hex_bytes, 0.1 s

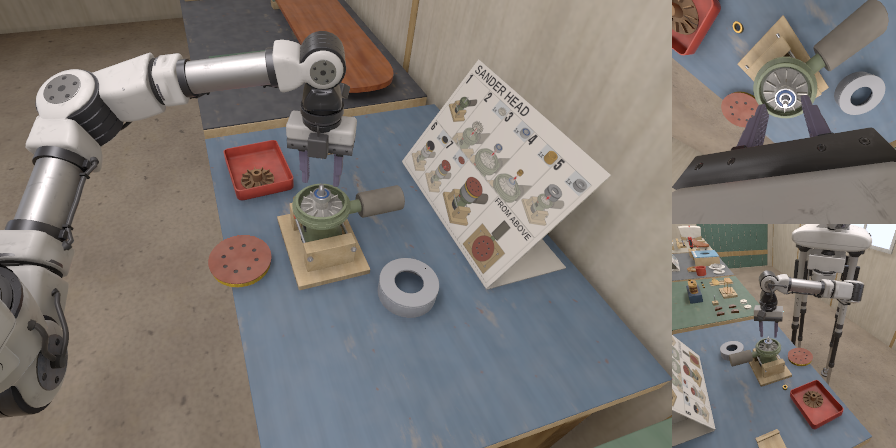R -13 519 611, -1 100 1, 99 1 -15, 47. Base. Camera 1512, 2 73 69, 100 -3 0

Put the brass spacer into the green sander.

89379A7D37F980280193C800800800
